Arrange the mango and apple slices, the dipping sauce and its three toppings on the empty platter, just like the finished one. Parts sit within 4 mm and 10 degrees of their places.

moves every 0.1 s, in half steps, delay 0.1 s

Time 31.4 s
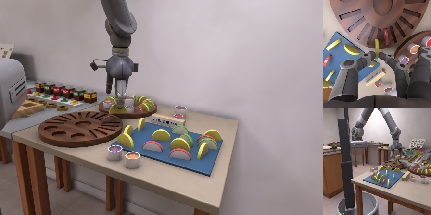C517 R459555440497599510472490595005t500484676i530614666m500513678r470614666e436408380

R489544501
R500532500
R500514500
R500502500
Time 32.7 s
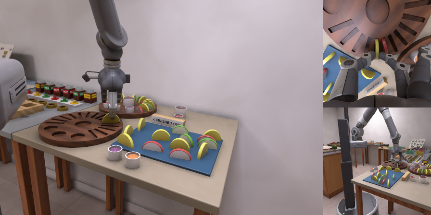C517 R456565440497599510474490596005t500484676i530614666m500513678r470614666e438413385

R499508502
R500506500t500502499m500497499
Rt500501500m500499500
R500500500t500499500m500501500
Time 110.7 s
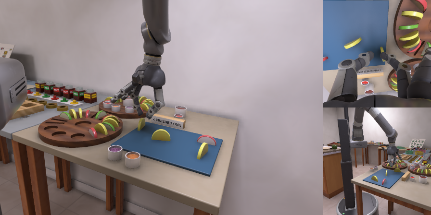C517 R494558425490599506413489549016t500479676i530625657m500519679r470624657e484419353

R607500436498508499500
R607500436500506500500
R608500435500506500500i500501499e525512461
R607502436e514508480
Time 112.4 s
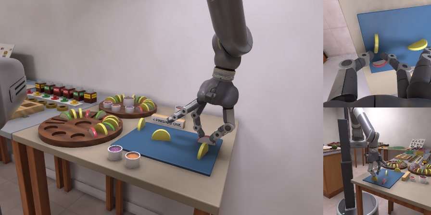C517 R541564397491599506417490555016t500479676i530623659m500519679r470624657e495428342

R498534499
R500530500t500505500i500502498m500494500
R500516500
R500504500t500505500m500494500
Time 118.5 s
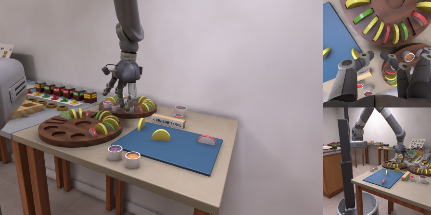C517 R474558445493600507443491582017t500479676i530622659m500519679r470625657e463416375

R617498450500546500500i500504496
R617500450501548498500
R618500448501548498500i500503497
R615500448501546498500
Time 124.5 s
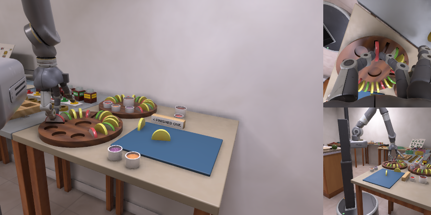C517 R404566431499599511492489599006t500484676i530613666m500513679r470618663e412408383

hold
R500504500497500500500
R500508500496498499500
R500510500
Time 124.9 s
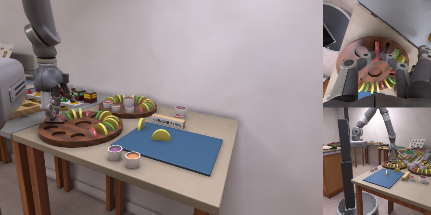C517 R404567431499600509491491599006t500484676i530613666m500513679r470618663e412409384

R500508500
R500508500
R500510500
R500510500
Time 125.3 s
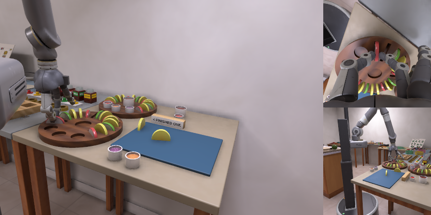C517 R404569431499600509491491599006t500484676i530613666m500513679r470618663e411410385

R500506500t500502499m500497499
Rt500501500m500499500
Rt500499500m500501500
Rt500498500m500502500
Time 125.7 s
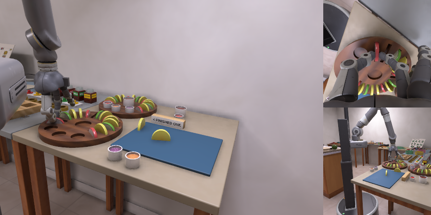C517 R404570431499600509491491599007t500483676i530613666m500514679r470618663e411411386

Rt500496500m500503500
Rt500495500m500504500
Rt500497500i500502499m500504500r500501499
Ri500506495r500504497
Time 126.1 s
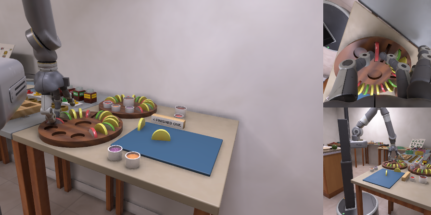C517 R404570431499600509491491599015t500479676i530614666m500518679r470618663e411411386

Ri500508493m500501499r500505496
Ri500508493
R500498500r500504496
R500480500i500504497
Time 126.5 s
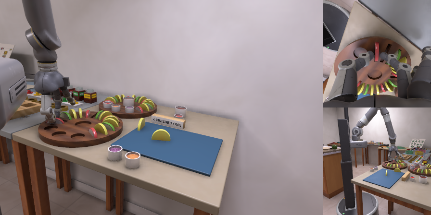C517 R404570432499600509491491599016t500479676i530622659m500519678r470622660e411410386

R501462498r500503497
R511454496i500501499r500505496
R525458495500502500500
R559470492
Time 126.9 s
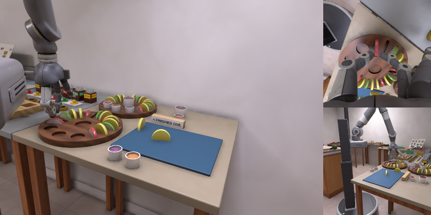C517 R406561431499600509491491599016t500479676i530624657m500519678r470624658e414405379

R593482487500504500500r500501499
R612494483
R618498482500504500500
R622500480500506500500
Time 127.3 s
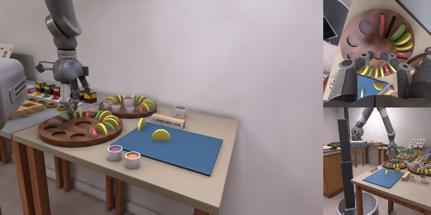C517 R429558427499600509494491599016t500479676i530624657m500519678r470625657e428402374

R622500480500506500500
R620500479500506500500e575504480
R619500481500506500500e572506477
R621500482501506498500e566508478
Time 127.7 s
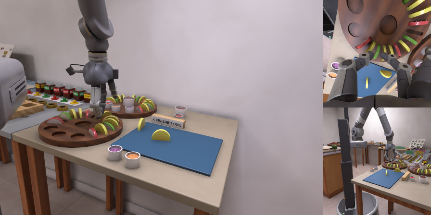C517 R456558423499600510498490600016t500479676i530624657m500519678r470625657e445403370

R621500482501506498500e563510478
R619500481e562514477
R619500481500504497500e559516477
R618502482500506497500e558520478
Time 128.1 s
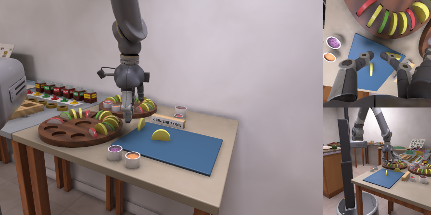C517 R482558418500599510502490599016t500479676i530624657m500519678r470625657e459406364

R606508483e555524484
R578516488500502500500e542524494
R549522492
R520516496501502498500
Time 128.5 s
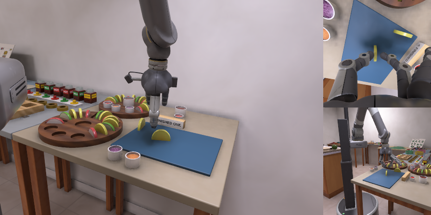C517 R500562415500600510504490599016t500479676i530624657m500519678r470625657e469411362

hold
hold
hold
R502500501
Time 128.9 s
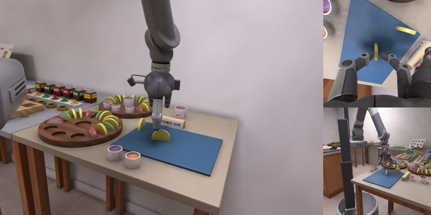C517 R501562415501599511504489599016t500479676i530624657m500519678r470625657e469412362

hold
R500502500
R499516502
R499530502
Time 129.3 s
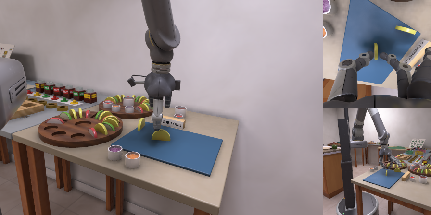C517 R501564415501599511504489599016t500479676i530624657m500519678r470625657e470413363

R500532500
R500528500t500505499m500496500
R501516498t500506499m500495500
hold
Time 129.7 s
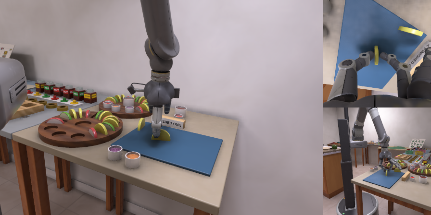C517 R501570415500599510504490599011t500482676i530624657m500516678r470625657e473416365

R500500500t500505500m500495500
Rt500499500m500499500
Rt500501499i500497502m500496498r500497502
R498496499i500494505r500495504
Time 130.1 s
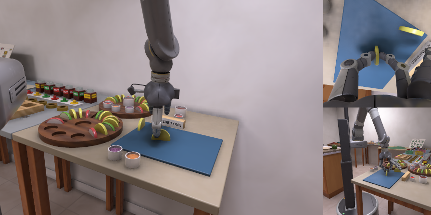C517 R501570416501599511504489599008t500483676i530624657m500514678r470624657e473416366

R498478499t500504499m500496499r500494505
R494456500r500494505
R474436506i500495504r500494505
R444428513500502500500i500495504r500495504
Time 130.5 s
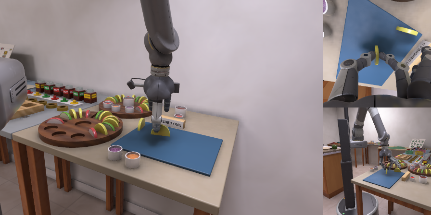C517 R499561416501599511504489599006t500484676i530618662m500514678r470617663e468410362

R414444521500504500500i500495504r500496503
R390470527499506502500
R379490528499506502500
R378498530500506500500
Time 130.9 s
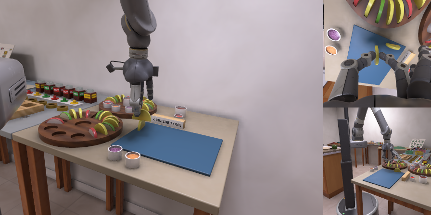C517 R476553421501599511508489599006t500485676i530614666m500514678r470614666e452402363

R376500528500506500500
R376500528499506502500
R379500528499506502500
R378500530500506500500
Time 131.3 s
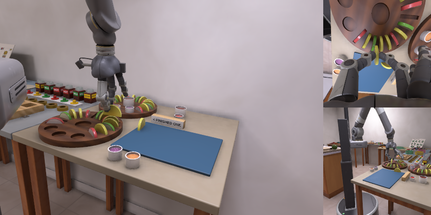C517 R449553428502599510513490599006t500485676i530613666m500514678r470614666e437401369

R378500530500506500500
R376500528500506500500
R379502528502506501500
R380502529502504501500
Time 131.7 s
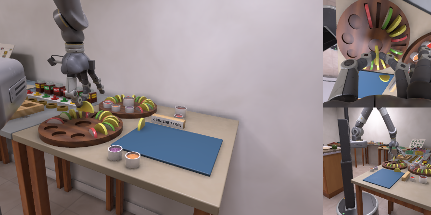C517 R422553435502599510518489598006t500485676i530613666m500514678r470613666e420401374

R386506526499504502500
R400514522
R435530515
R469542508502500501500
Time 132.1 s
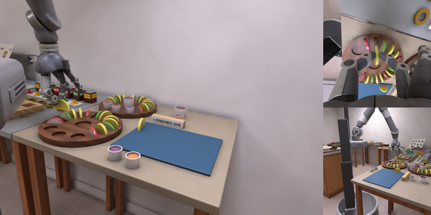C517 R401557439502600509520490597006t500485676i530613666m500514678r470613666e408405379

R492544503
R500540500
R501524498
R501508498
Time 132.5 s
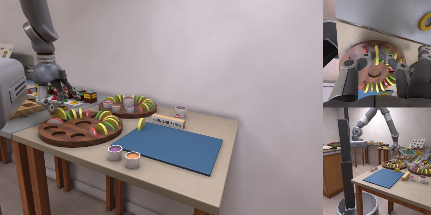C517 R400565440502599510520490597006t500485676i530613666m500514678r470613666e406410385

hold
hold
hold
R501504498502502494500
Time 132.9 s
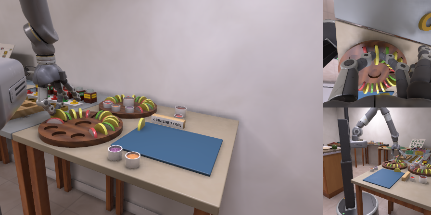C517 R400565440502599510521490597006t500485676i530613666m500514678r470613666e407410385

R500506497505502491500
R497506497
R500506500503500497500
R502510501
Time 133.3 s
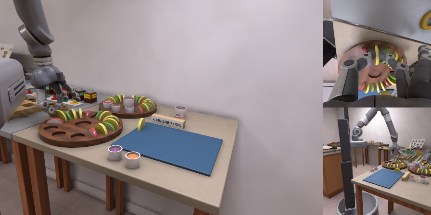C517 R400566439506599513521486597006t500485676i530613666m500514678r470613666e401411384

R500512500
R500508500
R500506500t500501500
Rm500499500
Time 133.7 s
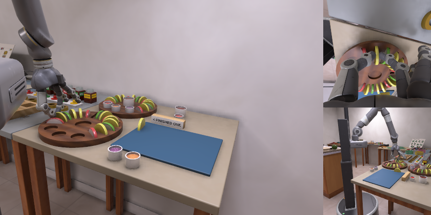C517 R400568440506599513521486597006t500485676i530613666m500514678r470613666e400412386

R500500500t500499500m500501500
Rt500498500m500503500
Rt500497500m500503500
hold
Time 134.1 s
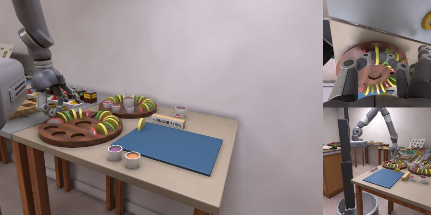C517 R400568440506599513521486597010t500483676i530613666m500516678r470613666e400412386

Ri500503498r500503498
Ri500507495r500507495
R500496500t500498500i500508493m500502500r500508493
R500480500i500507494r500507494
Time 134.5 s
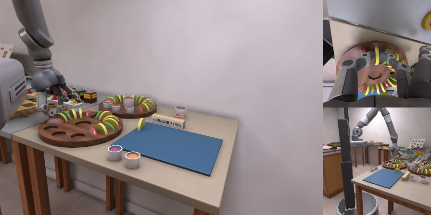C517 R400568440506599513521486597013t500481676i530619662m500517679r470620661e400412385

R503464500i500505495r500504496
R516458500500506500500i500504497e522474477
R536464501499516502500
R569476506499530502500i500501499
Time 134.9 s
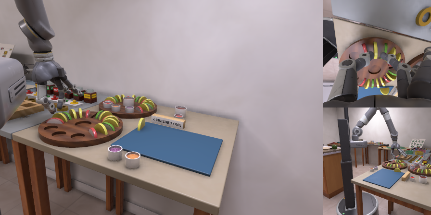C517 R404560440507599513526486595016t500480676i530625657m500519679r470619662e404407381

R600486506499544502500
R616494509499558502500
R621498509499566502500
R618500509500572500500
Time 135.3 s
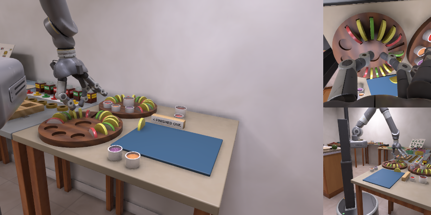C517 R428558441510599508563488577016t500480676i530624657m500519679r470619662e413407382

R616500509500574500500
R616500509502574501500
R618500509502574501500
R620500507502572501500
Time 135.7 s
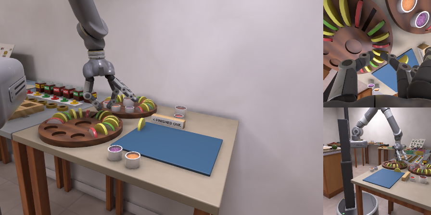C517 R454558443511599502595489530016t500480676i530624657m500519679r470619662e419411387

R618500509502568501500
R617504508501560498500
R610508507501550498500
R580516505503534500500
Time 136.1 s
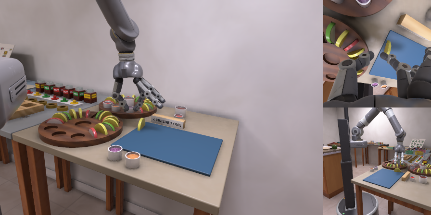C517 R479559444510599498598489484016t500480676i530624657m500519679r470619662e428419394

R547520503501520498500
R520514501
R504504501
hold
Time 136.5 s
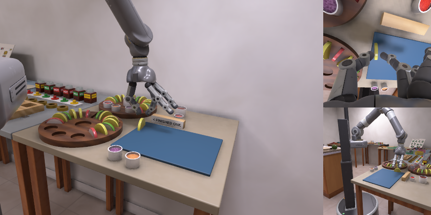C517 R486562445510599497596489475016t500480676i530624657m500519679r470619662e431422396

R500500500500500500500
hold
hold
R500514500
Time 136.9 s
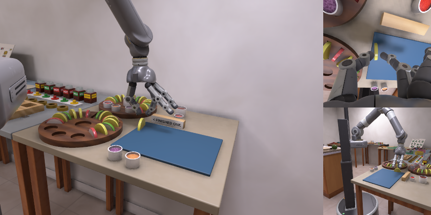C517 R486562445511599497596489475016t500480676i530624657m500519679r470619662e431423397

R500530500
R500536500
R500530500502500501500t500505500m500494500r500505495
R500516500t500506500
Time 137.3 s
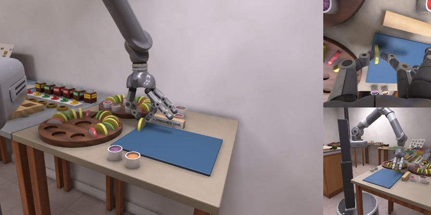C517 R486569445510599497596489475015t500480676i530624657m500518679r470619662e433427399

Rm500494500
Rt500506499m500493499
Rt500502499i500499501m500495498r500505496
Rt500502498i500496504m500494497r500503498
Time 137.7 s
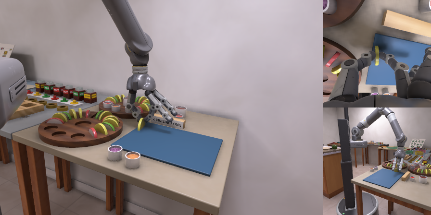C517 R486570445510599497596490475006t500485676i530624657m500514679r470619662e434427399

R500496500i500495504r500501499
R500478500i500493506m500496498r500498501e502486488
R500458500i500493505r500498502
R493440502i500494505m500497499r500495504
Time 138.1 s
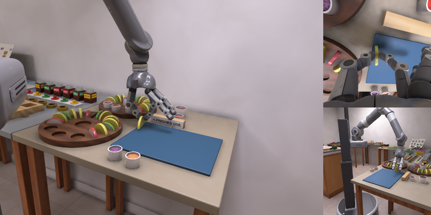C517 R486565445510599498596490475005t500484675i530618663m500513678r470619662e433424397

R476436506500498500500r500494504
R441448520498496499500r500497502
R410464531498494499500i500498501r500498501
R387482540500492500500r500499501
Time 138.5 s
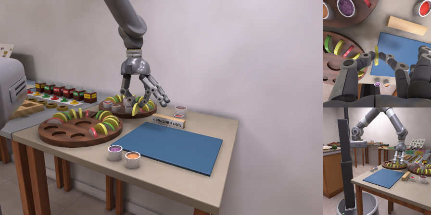C517 R477554448511599498597489477005t500484675i530614666m500513678r470615665e427418393

R381496541499490502500
R381500541499490502500
R383502542500492500500
R388508539500492500500
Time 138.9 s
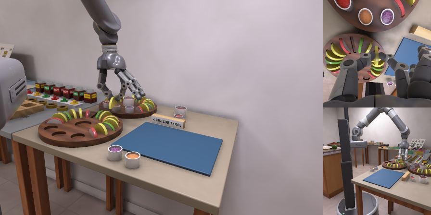C517 R448553458511599499598489484005t500484675i530613666m500513678r470613666e410418393

R401516533500494500500
R437528522500496500500
R470540511
R492544503
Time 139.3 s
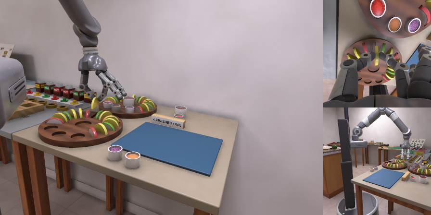C517 R433559464511599498599489487005t500484675i530613666m500513678r470613666e402423396

R500542500
R501526498
hold
hold
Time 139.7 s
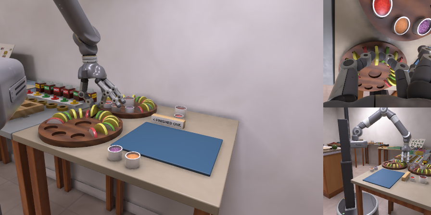C517 R433565464511599499599489487005t500484675i530613666m500513678r470613666e402426399

hold
hold
R500504500497500500500
R501508498494500500500
R503510500
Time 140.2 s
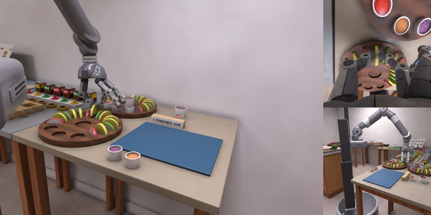C517 R433565463511599497599489488005t500484675i530613666m500513678r470613666e402427400

R502510501
R498510499
R498510499
R500508500
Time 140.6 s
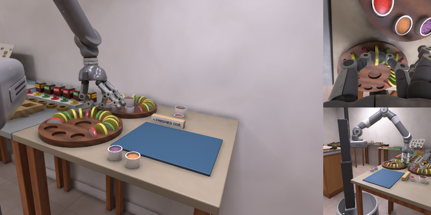C517 R433568463510599496599489488005t500484675i530613666m500513678r470613666e403429401

R502506501t500502500m500498499
R500502500t500501500m500499500
Rt500499500m500501500
Rt500498500m500502500
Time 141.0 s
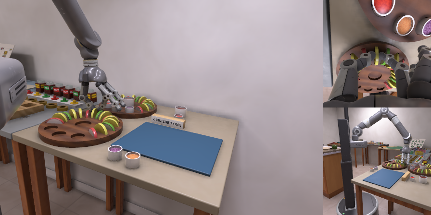C517 R433569463510599496599489488006t500484676i530613666m500513678r470613666e403429401

Rt500497500m500502500
hold
Ri500501499m500502500r500501499
Ri500505496r500505496
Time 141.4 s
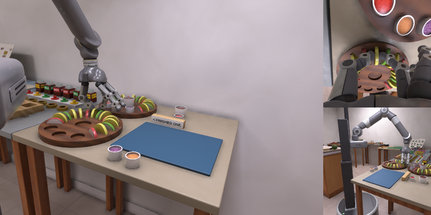C517 R433569463511599496599489488011t500481676i530613666m500515678r470613666e403429401

R500496500t500497500i500508494m500504500r500508494
R500480500t500489500i500508494m500512500r500509493
R503464500t500481500i500507495m500520500
R514456502t500476500i500505496m500524500r500504497e514476486
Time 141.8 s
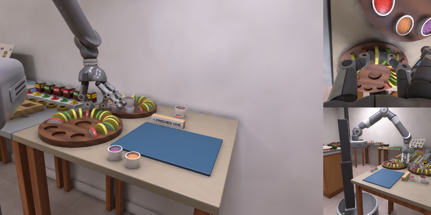C517 R433566464511599496599489488023t500476676i530620660m500522678r470621660e402427399

R533460507500498500500
R565470519503496500500
R594484525503496500500r500501499
R612494529503496500500
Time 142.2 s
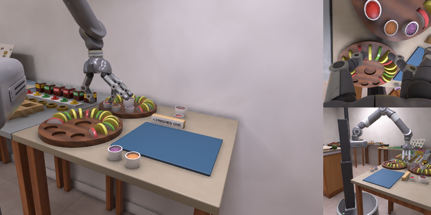C517 R444558466511599498599489489063t500456676i530624657m500542678r470623659e411425399

R616500530506494500500
R616500530507492498500
R616500530507492498500
R616500530508492499500
